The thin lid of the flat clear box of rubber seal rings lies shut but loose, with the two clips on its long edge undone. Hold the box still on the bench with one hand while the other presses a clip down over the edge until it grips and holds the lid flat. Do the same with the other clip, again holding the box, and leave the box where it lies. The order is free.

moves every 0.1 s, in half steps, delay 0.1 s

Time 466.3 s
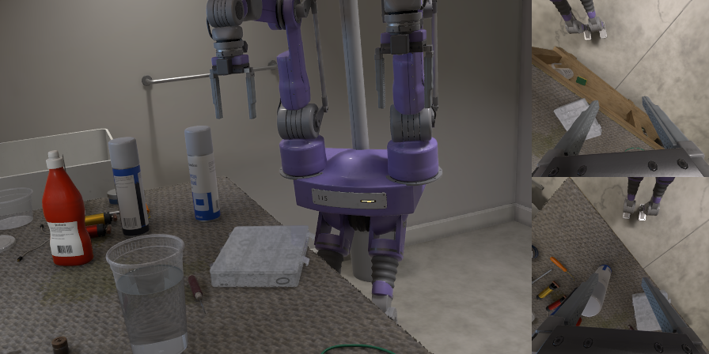C517 R475566600500600500590500457080e512508697 L564557542500600500590500457080e587514639

hold
R503502497 L497502499500502500500
R507504491498500501500 L495506498499504503500
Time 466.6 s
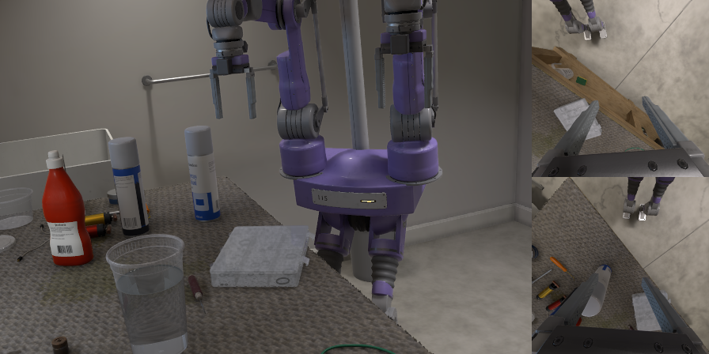C517 R475566600500600500590500457080e512508697 L564557542500600500590500457080e587514639

R514508481496500501500 L488516496496508506500
R523512471496500501500 L481524495495512509480
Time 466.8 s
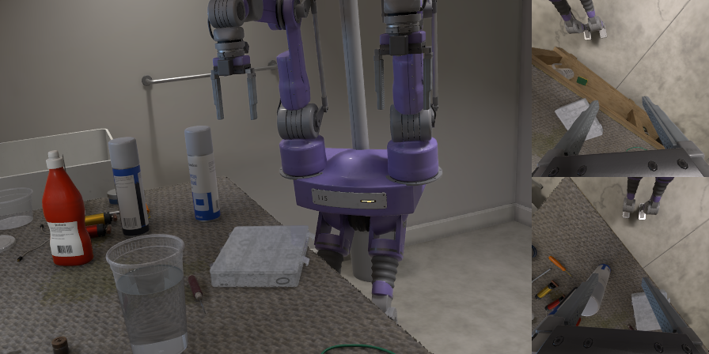C517 R476567599500600499590500457080e512508697 L563558541499600499589501455080e587514639

R533518459494500502500 L471532492494520511500
R541524447493500503500 L463542489491526514461
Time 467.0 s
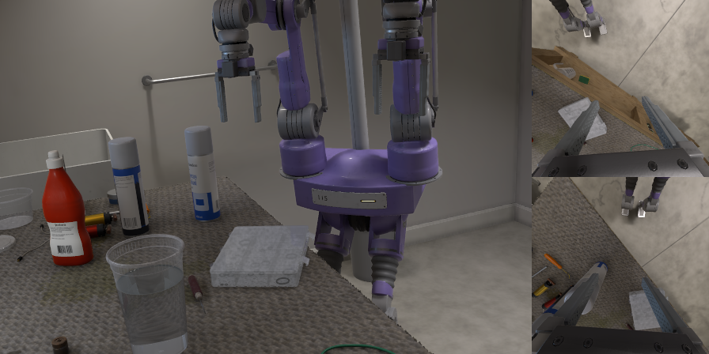C517 R479568595499600498590500457080e511508696 L560561541495600497587503450072e588514641

R545530435489500504500 L458548487489528515500
R546534426489500504500 L455550486490530517470
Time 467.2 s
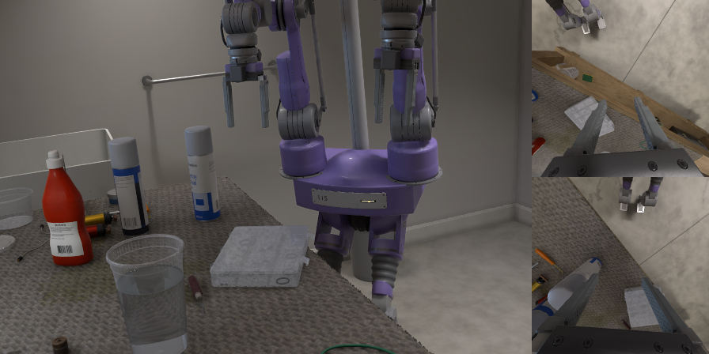C517 R484571589497600495590500457080e511509694 L556566539489599494581506441043e588513642

R539538420489500504500 L455552486490530517500
R528542415487500505500 L455554486488530518474
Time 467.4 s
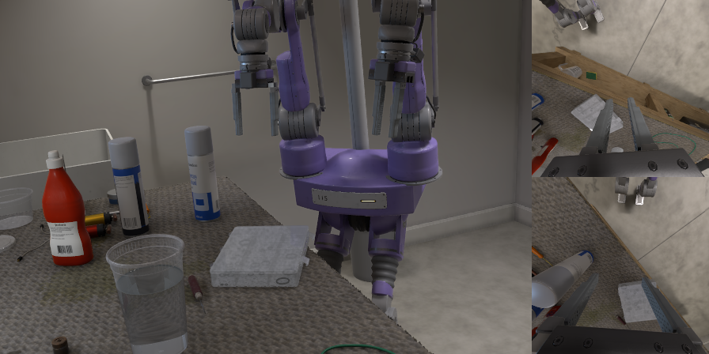C517 R488575581495599491590500457080e511510690 L551572538482598492573508432021e588513643

R515546414487500505500 L454552488488530518500
R505548416487500505500 L454550488489530520500
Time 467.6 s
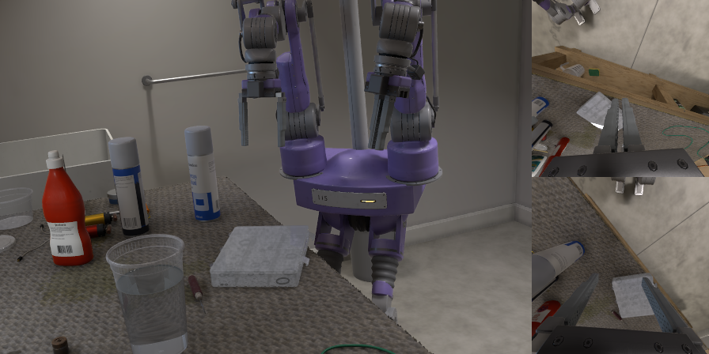C517 R491580571493599486591500457080e510511684 L546578536475596490565509424000e588513643

R499550416489500504500 L455552486490530519500
R494550416489500504500 L455552486490532517500
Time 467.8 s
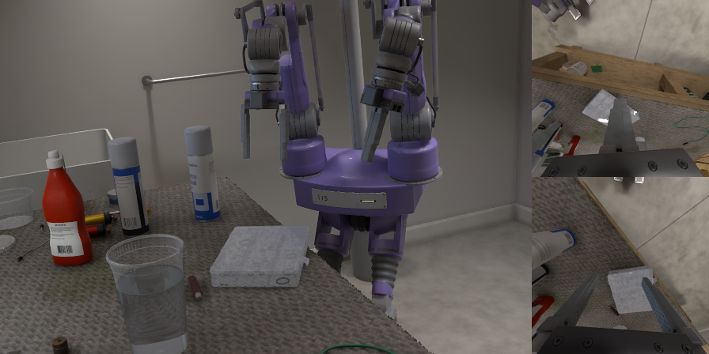C517 R491585562491598482590500457080e510513678 L541583535467594490555510417000e588513642

R494552414487500505500 L455552486488532518500
R494550414487500505500 L454552486488530518500
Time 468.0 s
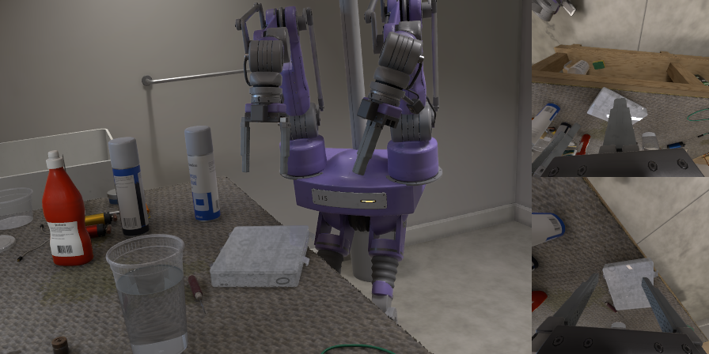C517 R490591553490597478590500457080e509517671 L537589534460591490544510411000e587514640

R494550416489500504500 L455552486490530517500
R492550417489500504500 L455552486490530517500
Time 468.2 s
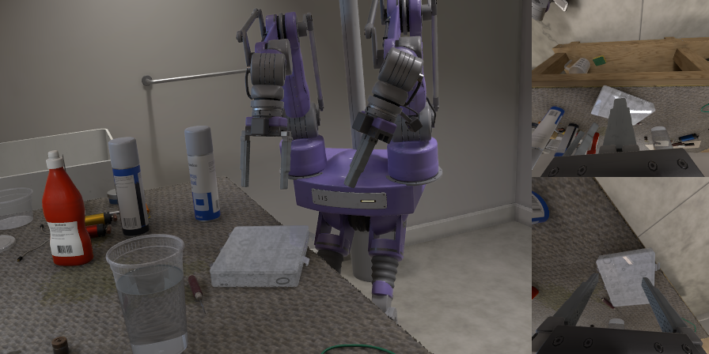C517 R490596544488596474590500457080e509520664 L532595532453588491533508406000e586515637

R493548419490500506500 L456552487490530517500
R495544424490500506500 L457550489490530517500
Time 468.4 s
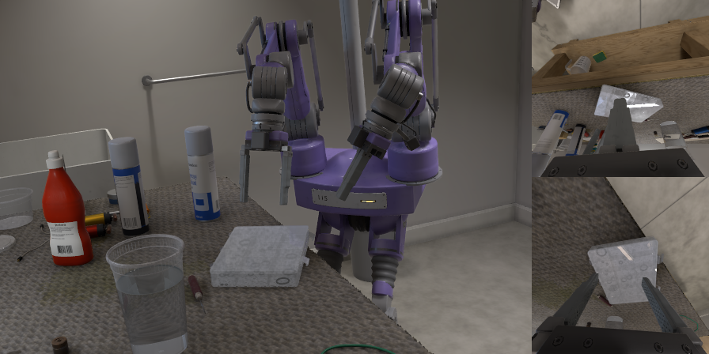C517 R489602535486594470590500457080e508525658 L527600531446584494521506403000e585518632

R496538437491500504500 L463542489491526514500
R497530449493500503500 L470534490492520512500
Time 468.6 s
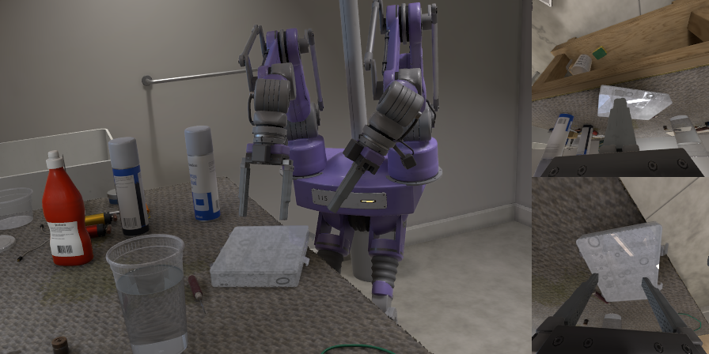C517 R488606527484593467590500457080e508531651 L522606530441581497510504401000e584521628

R497522465494500502500 L478526494495514509500
R499514477494500502500 L488516496496508506500
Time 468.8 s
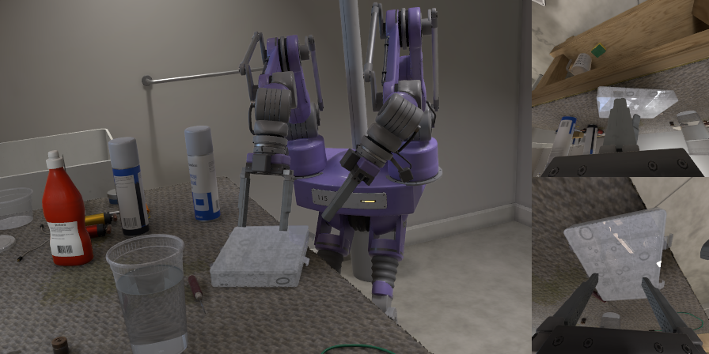C517 R488609522483592465590500457080e508535647 L519609529438578499503501400000e583523624

R499506487 L493508499497504503500
hold
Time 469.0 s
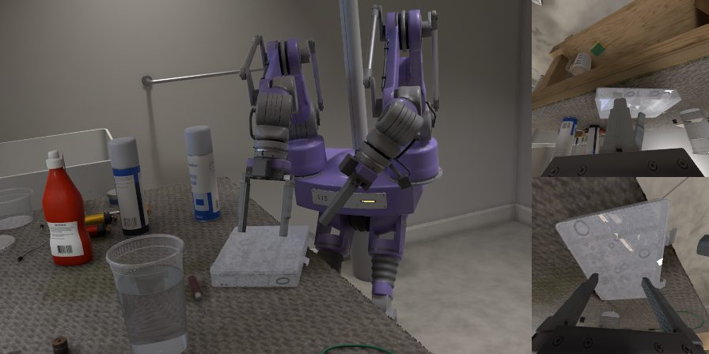C517 R488611520482591463590500457080e508537645 L518610528436577499501500400000e582525622

L500500500
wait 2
R500504500 L500502500
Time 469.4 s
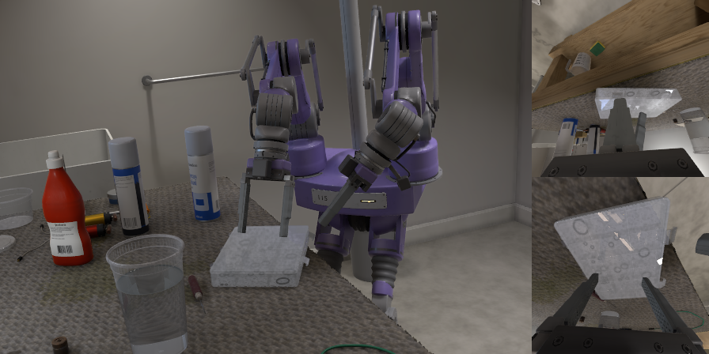C517 R488611520482591463590500457080e508537645 L518611528436577499500500400000e582525622

R500512500 L497504499
R500520500 L496510500
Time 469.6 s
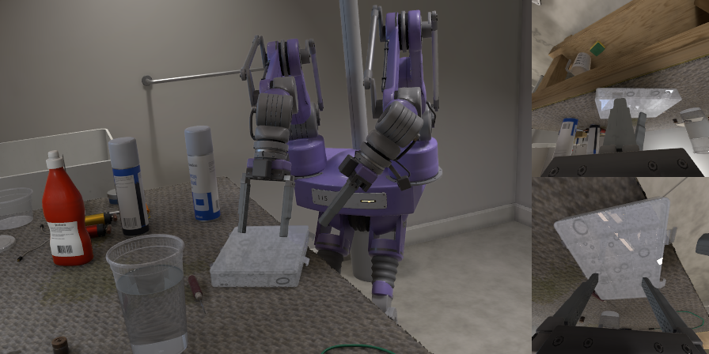C517 R488611520482591463590500457080e508537645 L518611528436577499500500400000e582525622

R500526500 L494518500
R500526500 L492524501
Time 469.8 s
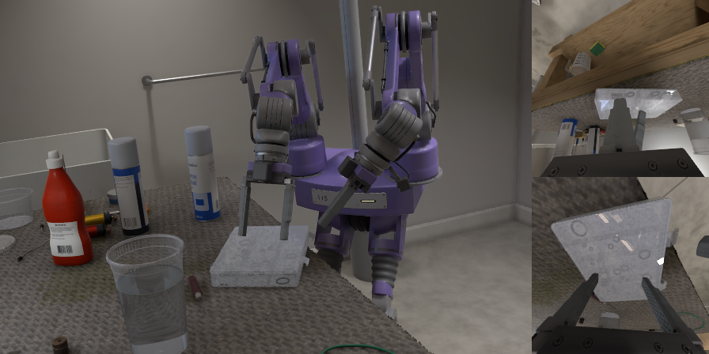C517 R488613520482591463590500457080e508538645 L517612528436577499500500400000e582525621

R500522500 L491526499
R500516500 L491526499
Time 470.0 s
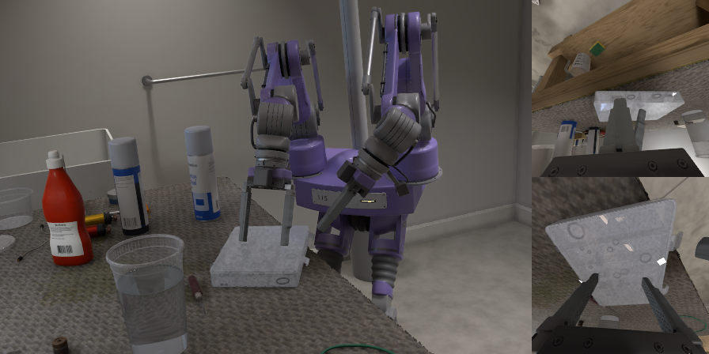C517 R488616520482591463590500457080e508538644 L517614528436577499501500400000e581526620

L492528501
L491524499
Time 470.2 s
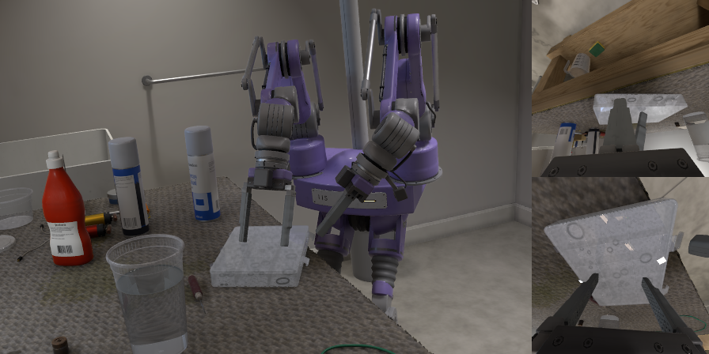C517 R488616520482591462590500457080e508538644 L516617529436577499501500400000e581527619

L487516501
L485508500
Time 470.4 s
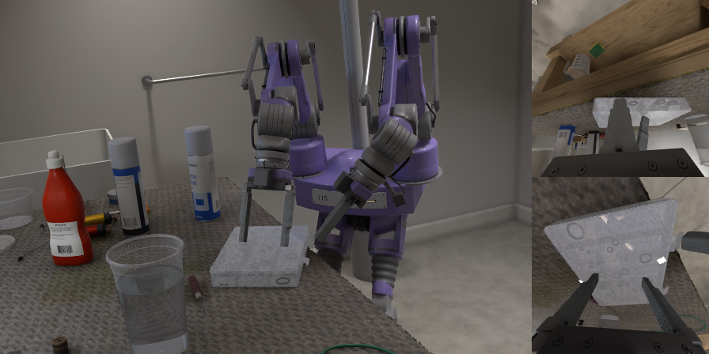C517 R488616520482591462590500457080e508538645 L515619529436577499501500400000e580528618

R502516499 L485502500
L487500499
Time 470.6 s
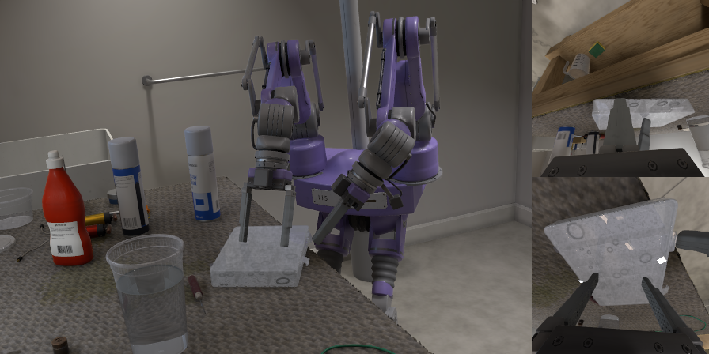C517 R488616520482591462590500457080e508538645 L514620529436577499500500400000e580529618

L487502501503500501500
hold
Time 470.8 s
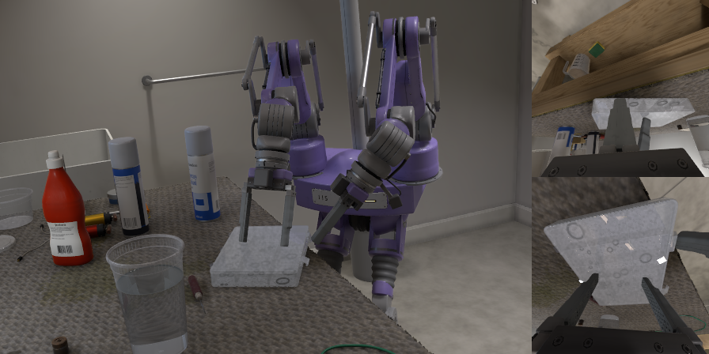C517 R488616520482591462590500457080e508538645 L513620529436577499501499400000e579528618

hold
R504520499 L485502500
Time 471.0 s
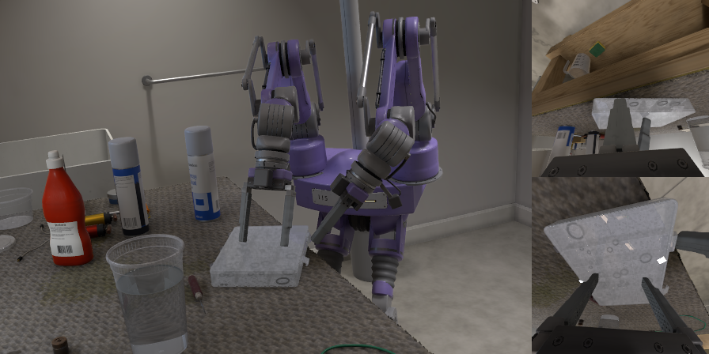C517 R488616520482591462590500457080e508538645 L513620529436577500501500400000e579529618

R506522500 L483502500
L483504500
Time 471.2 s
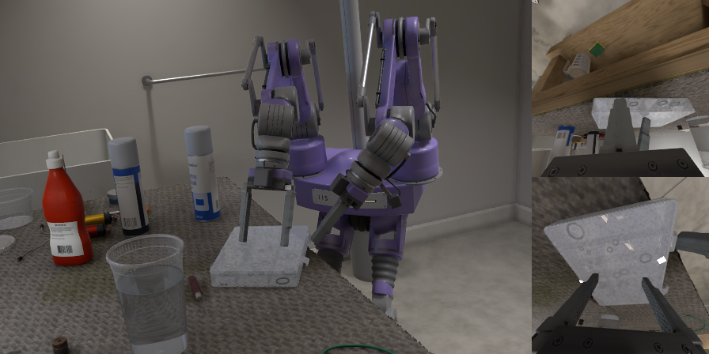C517 R488616520482590462590500457080e508538645 L513620529436577500501500400000e579529618

hold
hold
R507522497505500496500
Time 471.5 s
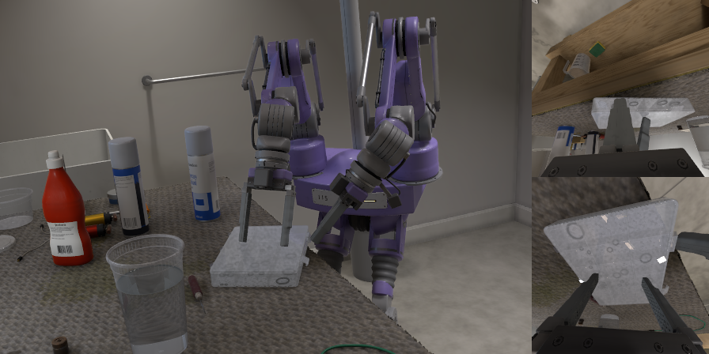C517 R488616520482590461590500457080e508537645 L513620529436577500501500400000e579529618

hold
hold
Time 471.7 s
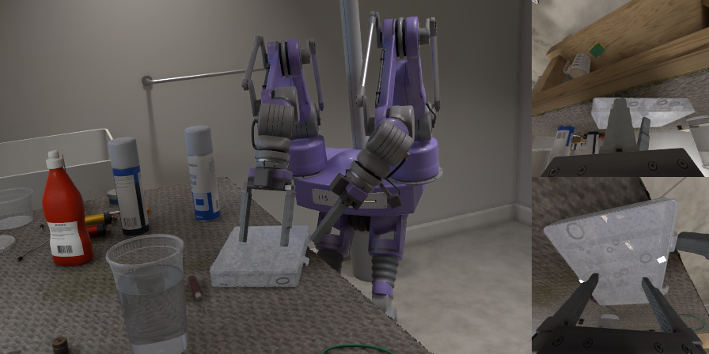C517 R488616520482590461590500457080e508538645 L513620529436577500501500400000e579529618

R504522499 L494506500
R502522499 L502508499
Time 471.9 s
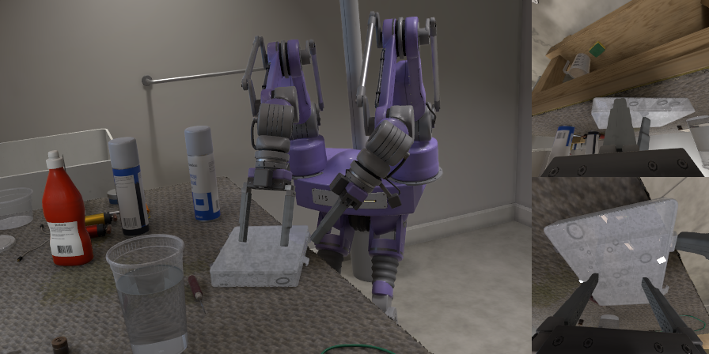C517 R488616520482591462591500457080e508538645 L513620529436577500501500400000e579529618

L503508497
L499506496
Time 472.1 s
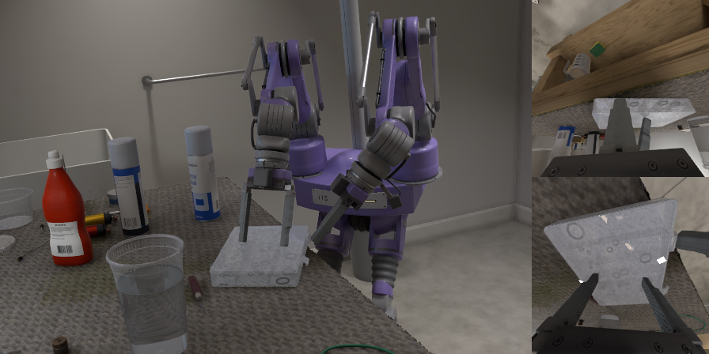C517 R488616520482591462591500457080e508538645 L514620529436577500501500400000e580529618

L490504497
L487504499
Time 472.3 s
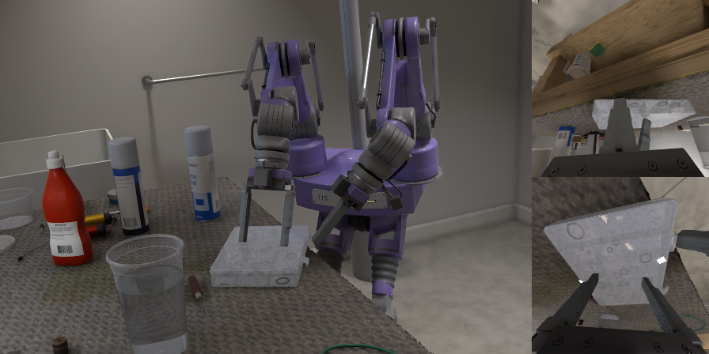C517 R488616520482591462591500457080e508538645 L514621529436577500500501400000e580529618

R506522498 L483504500
L479504502
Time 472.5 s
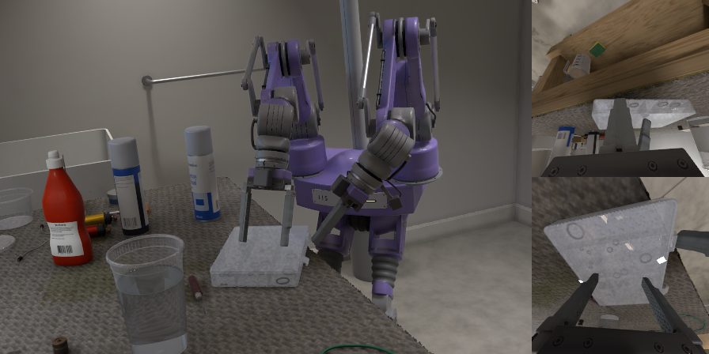C517 R488616520482591462591500457080e508538645 L514621529436577500501500400000e579529618

L479504502
R507522497
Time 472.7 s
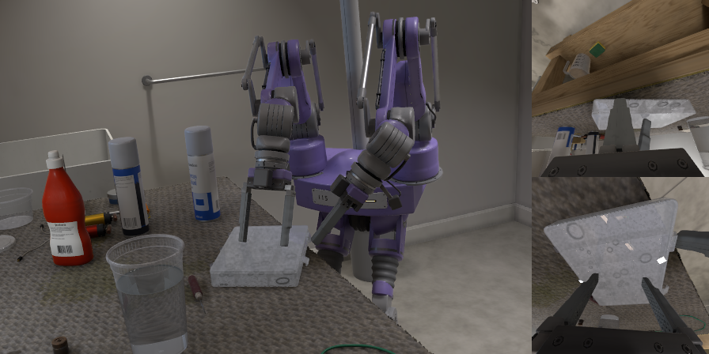C517 R488616520482591462591500458080e508538645 L513621529436577500501500400000e579529618

hold
hold
R510526498 L477506501
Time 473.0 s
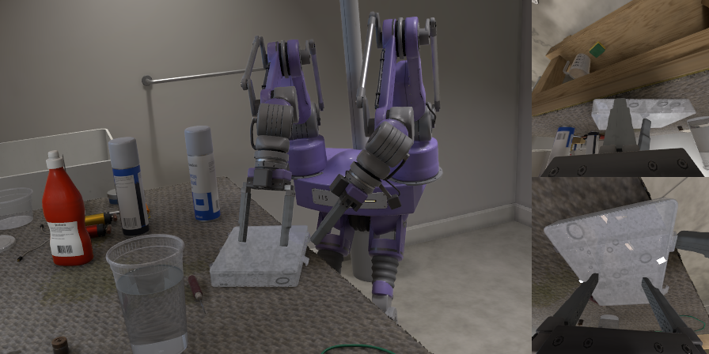C517 R487616520482591462591500458080e508538645 L513621529436577500501500400000e579529618

R512530497 L473506502
R514532497 L469506504
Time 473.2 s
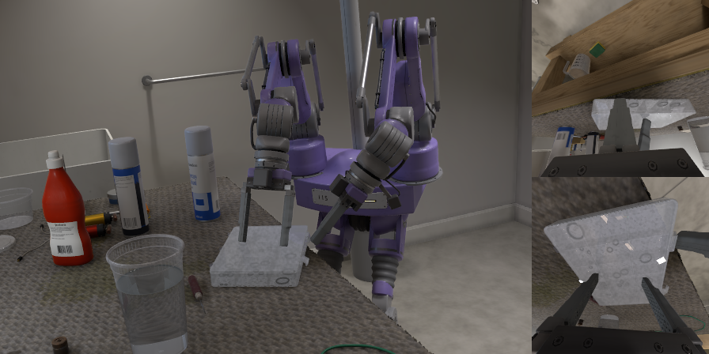C517 R487616520482590461591500458080e508538645 L513621529437577500501500400000e579529618

R516534496 L467508503
L467510503
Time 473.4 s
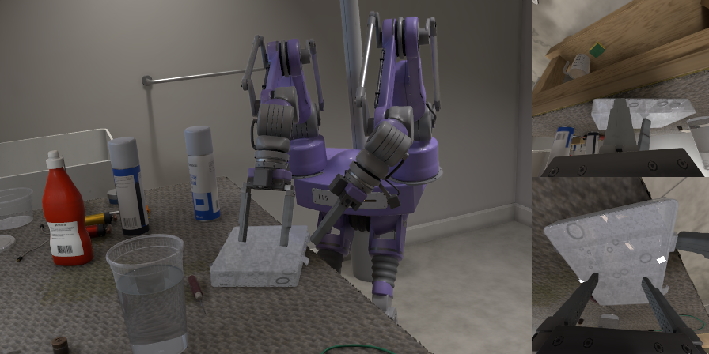C517 R487616520482590461591500458080e508537645 L513620529437577499501500400000e579529618

hold
hold
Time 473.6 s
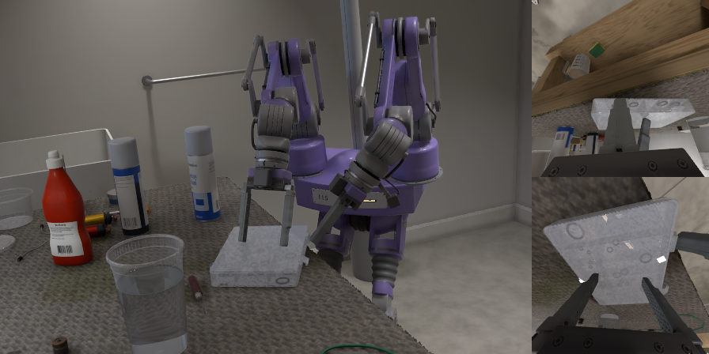C517 R487616520482590461591500458080e508537645 L513620529437578499501500400000e579529618

R517536495 L463510504
R520536496 L458510504
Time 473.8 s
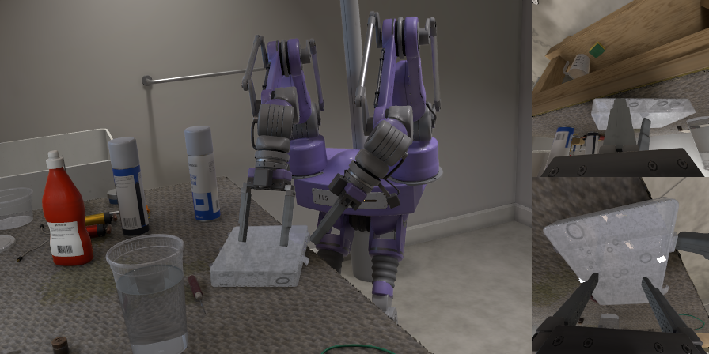C517 R487616520481590460591500458080e508537645 L513620529437578499501500400000e579529618

R496504495500500500500 L496504495500500500500
hold
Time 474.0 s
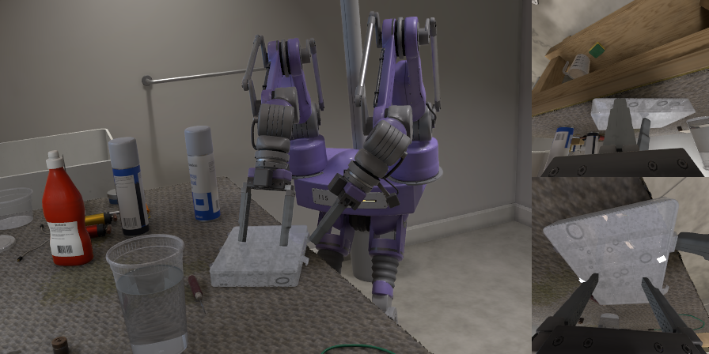C517 R487615520481590460591500458080e508537645 L513620529437578499501500400000e579529618

R498506494
hold
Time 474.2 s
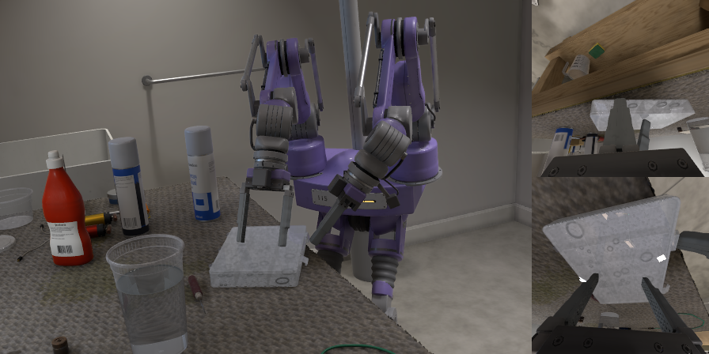C517 R486615519481589459591500458080e508537646 L513621529438578499501500400000e579529618

hold
R502502499 L498502501501500504500
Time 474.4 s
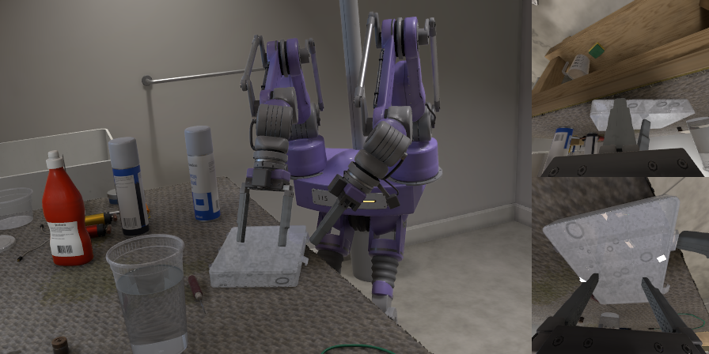C517 R487615519481590460591500458080e508537645 L513621529437578499501500400000e579529618

R503496501 L500502500501500508500
R503488503502500499500 L502502499500502515500
